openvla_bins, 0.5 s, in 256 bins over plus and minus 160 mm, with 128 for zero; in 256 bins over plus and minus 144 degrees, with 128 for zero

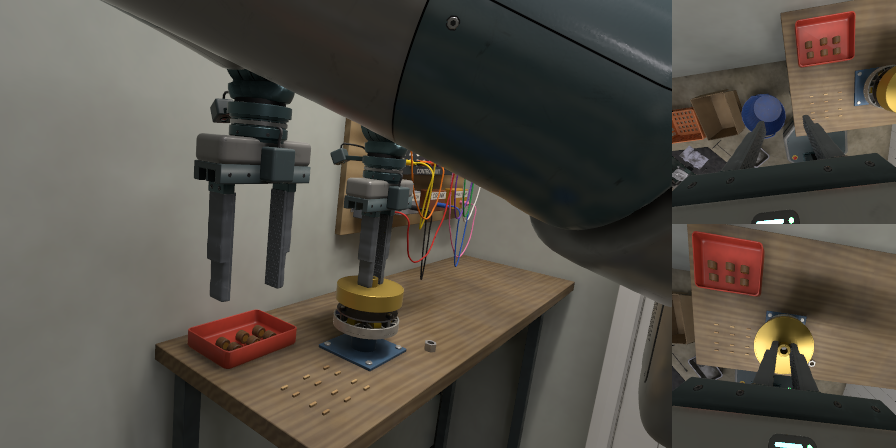R 59 90 768, -9 98 18, 64 -8 76, 22. L -102 68 533, -9 98 18, 64 -8 77, 69. Base. Camera 349, 9 -98 -18

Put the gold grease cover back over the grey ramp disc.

127 144 131 128 128 128 0 128 128 128 128 128 128 138 128 128 128
